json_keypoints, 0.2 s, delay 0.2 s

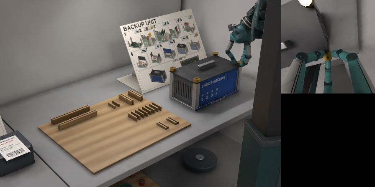R 542 -143 141, 0 0 -100, -33 -94 1, 20, tips 0 -19 151, 15 9 150, -16 9 151. Base. Camera -926 557 816, 87 -17 -46, -19 -98 -1
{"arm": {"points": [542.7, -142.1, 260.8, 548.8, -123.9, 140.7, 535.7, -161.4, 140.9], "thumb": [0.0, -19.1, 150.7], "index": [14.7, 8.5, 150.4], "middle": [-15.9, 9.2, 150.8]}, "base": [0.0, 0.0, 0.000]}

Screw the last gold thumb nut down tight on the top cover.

{"arm": {"points": [542.2, -141.9, 262.3, 553.1, -138.1, 142.2, 529.4, -145.3, 142.3], "thumb": [0.0, -9.1, 146.8], "index": [2.0, 1.6, 143.5], "middle": [-1.5, 0.9, 143.8]}, "base": [0.1, 0.0, 0.000]}
